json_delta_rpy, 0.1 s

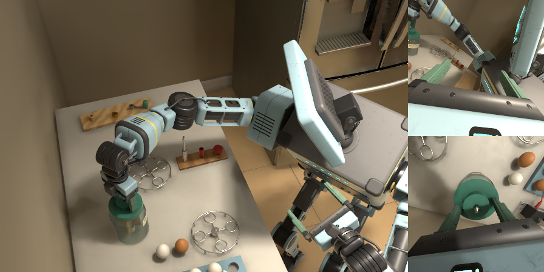R 625 -451 180, 0 1 -100, 6 100 1, 73. L 409 44 368, -40 -91 -7, -86 35 36, 110. Base. Camera 1109 263 1372, -52 -42 -74, -62 79 -1

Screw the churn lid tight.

{"right": {"position": {"x": -0.3, "y": 0.4, "z": -1.0}, "grip": 0.61}}
